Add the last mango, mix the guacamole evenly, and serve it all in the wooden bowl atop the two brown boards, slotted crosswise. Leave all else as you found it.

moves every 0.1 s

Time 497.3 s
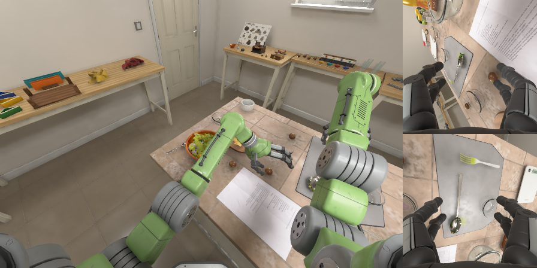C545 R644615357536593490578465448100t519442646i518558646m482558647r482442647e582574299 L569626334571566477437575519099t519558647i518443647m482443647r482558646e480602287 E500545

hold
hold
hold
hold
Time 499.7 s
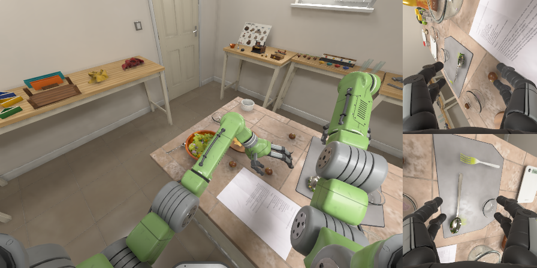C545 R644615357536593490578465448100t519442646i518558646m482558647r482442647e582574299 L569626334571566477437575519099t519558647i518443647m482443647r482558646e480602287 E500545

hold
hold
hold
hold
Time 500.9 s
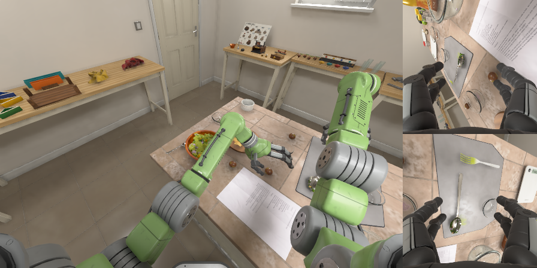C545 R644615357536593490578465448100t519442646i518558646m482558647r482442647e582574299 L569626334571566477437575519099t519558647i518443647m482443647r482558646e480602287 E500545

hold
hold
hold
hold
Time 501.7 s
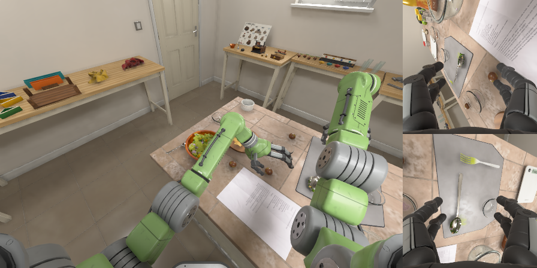C545 R644615357536593490578465448100t519442646i518558646m482558647r482442647e582574299 L569626334571566477437575519099t519558647i518443647m482443647r482558646e480602287 E500545

hold
hold
hold
hold
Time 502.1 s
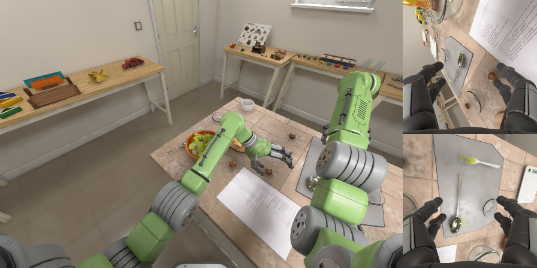C545 R644615357536593490578465448100t519442646i518558646m482558647r482442647e582574299 L569626334571566477437575519099t519558647i518443647m482443647r482558646e480602287 E500545

hold
hold
hold
hold
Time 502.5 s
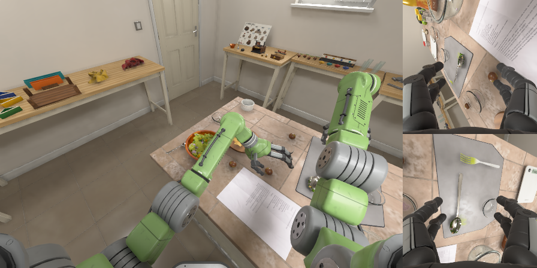C545 R644615357536593490578465448100t519442646i518558646m482558647r482442647e582574299 L569626334571566477437575519099t519558647i518443647m482443647r482558646e480602287 E500545

hold
hold
hold
hold
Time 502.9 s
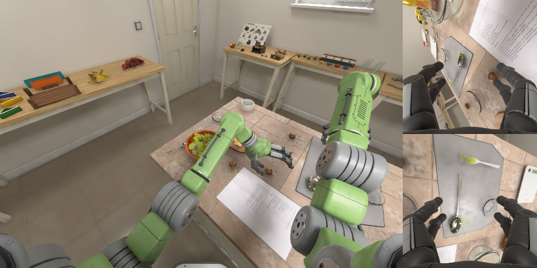C545 R644615357536593490578465448100t519442646i518558646m482558647r482442647e582574299 L569626334571566477437575519099t519558647i518443647m482443647r482558646e480602287 E500545

hold
hold
hold
hold
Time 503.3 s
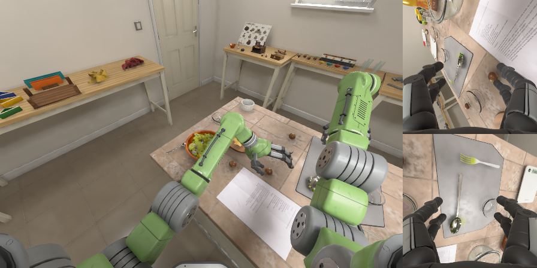C545 R644615357536593490578465448100t519442646i518558646m482558647r482442647e582574299 L569626334571566477437575519099t519558647i518443647m482443647r482558646e480602287 E500545

hold
hold
hold
hold
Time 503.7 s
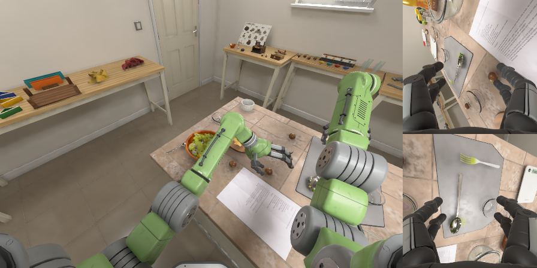C545 R644615357536593490578465448100t519442646i518558646m482558647r482442647e582574299 L569626334571566477437575519099t519558647i518443647m482443647r482558646e480602287 E500545

hold
hold
hold
hold
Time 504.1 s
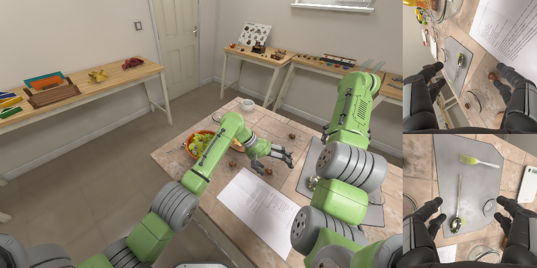C545 R644615357536593490578465448100t519442646i518558646m482558647r482442647e582574299 L569626334571566477437575519099t519558647i518443647m482443647r482558646e480602287 E500545

hold
hold
hold
hold
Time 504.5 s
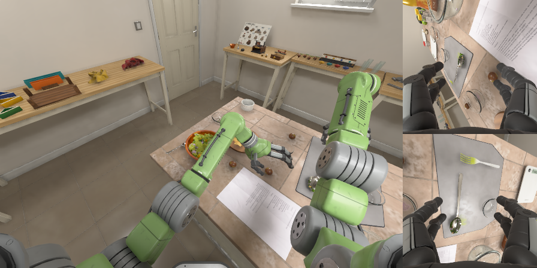C545 R644615357536593490578465448100t519442646i518558646m482558647r482442647e582574299 L569626334571566477437575519099t519558647i518443647m482443647r482558646e480602287 E500545

hold
hold
hold
hold
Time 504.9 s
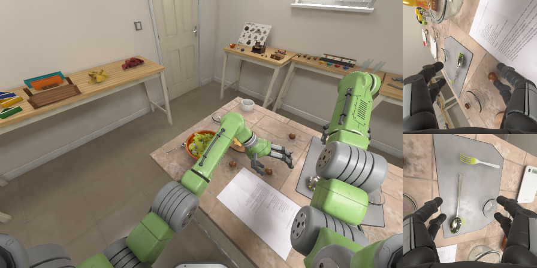C545 R644615357536593490578465448100t519442646i518558646m482558647r482442647e582574299 L569626334571566477437575519099t519558647i518443647m482443647r482558646e480602287 E500545

hold
hold
hold
hold
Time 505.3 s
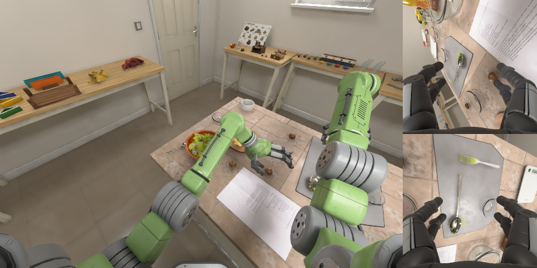C545 R644615357536593490578465448100t519442646i518558646m482558647r482442647e582574299 L569626334571566477437575519099t519558647i518443647m482443647r482558646e480602287 E500545

hold
hold
hold
hold
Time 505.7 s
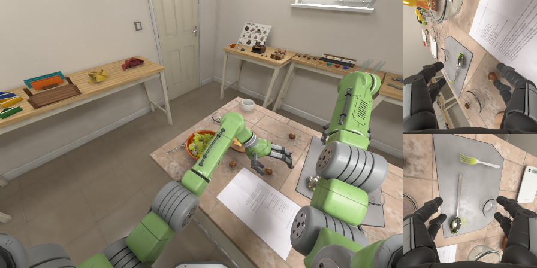C545 R644615357536593490578465448100t519442646i518558646m482558647r482442647e582574299 L569626334571566477437575519099t519558647i518443647m482443647r482558646e480602287 E500545

hold
hold
hold
hold
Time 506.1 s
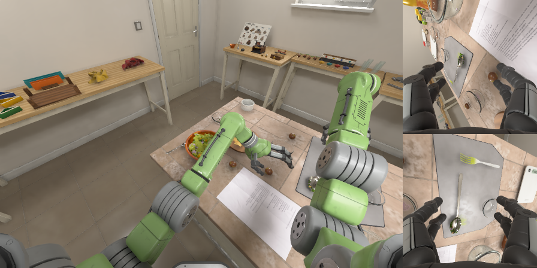C545 R644615357536593490578465448100t519442646i518558646m482558647r482442647e582574299 L569626334571566477437575519099t519558647i518443647m482443647r482558646e480602287 E500545

hold
hold
hold
hold
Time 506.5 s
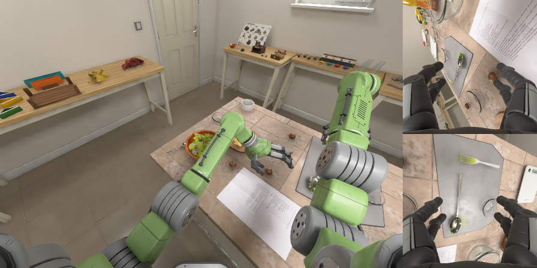C545 R644615357536593490578465448100t519442646i518558646m482558647r482442647e582574299 L569626334571566477437575519099t519558647i518443647m482443647r482558646e480602287 E500545

done
